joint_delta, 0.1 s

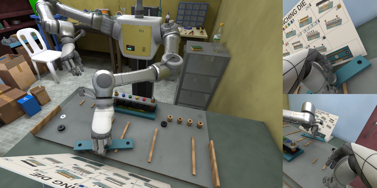R joints 104 86 -100 119 -93 35 -123, 552 -190 152, 0 35 -94, 98 17 6, 30, tips 15 28 134, 26 73 135, 7 74 136, -11 43 71. L joints 78 26 -65 65 44 -80 74, 847 88 49, 0 0 -100, -95 -32 0, 49, tips 13 -18 135, 25 -84 135, 7 -83 135, -11 -43 71. Torso joints 619. Base. Camera 1085 298 517, -75 -20 -63, -27 96 2

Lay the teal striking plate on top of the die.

R499500500500499499501501t500500500i500500500m500500500r500500499 L494500488501499511509499t500500500r500500500 B500500500
